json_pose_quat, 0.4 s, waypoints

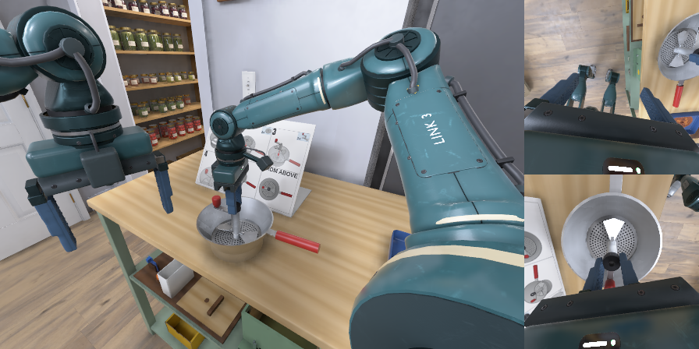R 498 -291 124, 0 0 -100, -62 79 0, 28. L 412 -60 251, 0 0 -100, 0 -100 0, 110. Base. Camera 100 -57 452, 69 -56 -47, -63 -78 0
{"right": {"position": [0.498, -0.291, 0.124], "rotation": [0.001, 0.325, -0.946, 0.001], "gripper": 0.028}, "left": {"position": [0.412, -0.060, 0.251], "rotation": [0.000, 1.000, 0.000, 0.000], "gripper": 0.110}, "base": [0.000, 0.000, 0.000]}

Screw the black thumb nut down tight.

{"right": {"rotation": [0.004, 0.447, -0.894, -0.002], "gripper": 0.038}}
